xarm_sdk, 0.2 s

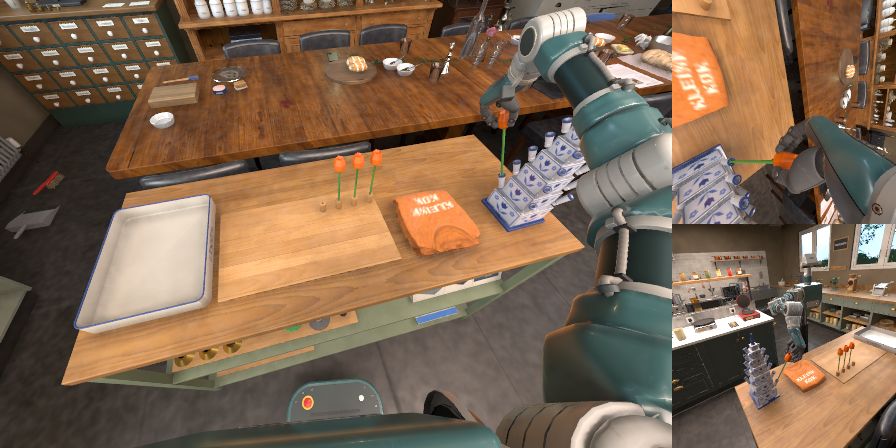R 685 -490 282, -7 -60 -80, 80 45 -41, 21, tips 14 29 124, 23 61 125, 6 68 125, -10 43 56, -22 42 51. Base. Camera 128 -11 643, 58 -4 -81, -7 -100 0
arm.set_servo_cartesian([685.5, -489.9, 282.4, -153.0, 26.8, 132.3])
arm.set_gripper_position(182)
arm.move_thumb(14.5, 29.2, 124.2)
arm.move_index(23.2, 61.2, 124.6)
arm.move_middle(6.2, 68.4, 125.3)
arm.move_ring(-10.0, 42.9, 55.9)
arm.move_little(-21.7, 41.6, 50.7)
base.move(0.0, 0.0, 0.0)

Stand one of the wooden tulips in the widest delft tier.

arm.set_servo_cartesian([681.8, -496.1, 266.3, -153.0, 26.7, 132.3])
arm.set_gripper_position(53)
arm.move_thumb(15.3, 44.5, 120.0)
arm.move_index(22.3, 56.4, 123.0)
arm.move_middle(5.9, 58.6, 121.6)
arm.move_ring(-10.1, 43.2, 55.7)
arm.move_little(-21.0, 40.8, 51.4)
base.move(0.1, -0.2, 0.0)
